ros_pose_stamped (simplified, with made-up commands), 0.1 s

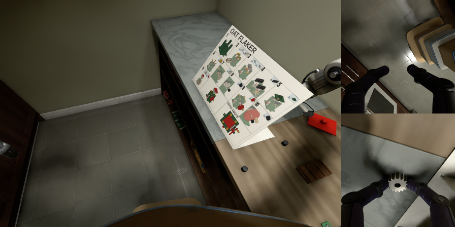R 460 -504 17, 27 12 -96, -42 91 0, 25, tips 0 -22 145, 0 20 146. L 271 333 256, 0 0 -100, -41 -91 0, 30, tips 0 24 146, 0 -23 146. Base. Camera 90 -10 572, 59 -7 -80, -13 -99 0
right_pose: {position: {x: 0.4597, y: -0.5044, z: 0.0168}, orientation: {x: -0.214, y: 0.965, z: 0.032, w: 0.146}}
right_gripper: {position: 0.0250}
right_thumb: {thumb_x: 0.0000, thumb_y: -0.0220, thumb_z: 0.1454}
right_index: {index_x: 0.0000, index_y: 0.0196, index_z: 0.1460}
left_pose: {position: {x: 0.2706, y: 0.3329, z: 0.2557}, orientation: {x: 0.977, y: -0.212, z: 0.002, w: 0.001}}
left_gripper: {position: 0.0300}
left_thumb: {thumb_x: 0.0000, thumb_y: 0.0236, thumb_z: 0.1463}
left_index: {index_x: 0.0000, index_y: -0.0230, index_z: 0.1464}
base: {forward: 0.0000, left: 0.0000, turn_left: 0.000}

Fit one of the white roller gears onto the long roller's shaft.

right_pose: {position: {x: 0.4587, y: -0.5037, z: 0.0362}, orientation: {x: -0.229, y: 0.961, z: 0.035, w: 0.150}}
right_gripper: {position: 0.0100}
right_thumb: {thumb_x: 0.0000, thumb_y: -0.0073, thumb_z: 0.1406}
right_index: {index_x: 0.0000, index_y: -0.0024, index_z: 0.1380}
left_pose: {position: {x: 0.2707, y: 0.3329, z: 0.2557}, orientation: {x: 0.977, y: -0.212, z: 0.002, w: 0.002}}
left_gripper: {position: 0.0297}
left_index: {index_x: 0.0000, index_y: -0.0231, index_z: 0.1464}
base: {forward: 0.0001, left: 0.0000, turn_left: 0.000}
